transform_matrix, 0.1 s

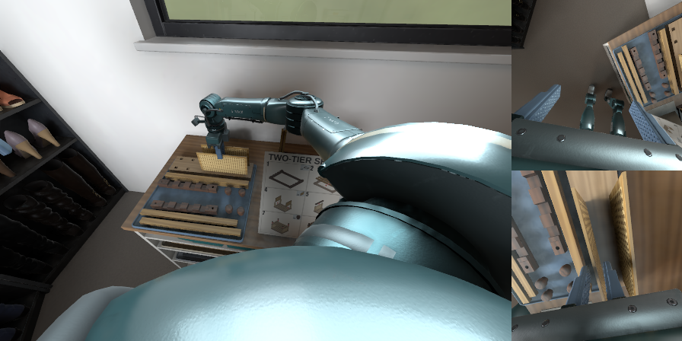R 581 -303 141, 0 0 -100, 64 -76 0, 22. L 526 169 436, 0 0 -100, 0 -100 0, 110. Base. Head -42 47. Camera 88 -53 611, 51 -46 -73, -67 -74 0
right matrix: 0.765 0.645 0.005 0.581 0.645 -0.765 0.001 -0.303 0.005 0.002 -1.000 0.141; gripper: 0.022
left matrix: 1.000 0.000 0.000 0.526 0.000 -1.000 0.000 0.169 0.000 0.000 -1.000 0.436; gripper: 0.110
base: 0.000 0.000 0.000
head: -0.733 0.820

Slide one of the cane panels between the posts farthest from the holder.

right matrix: 0.764 0.645 0.006 0.581 0.645 -0.764 0.001 -0.303 0.006 0.003 -1.000 0.118
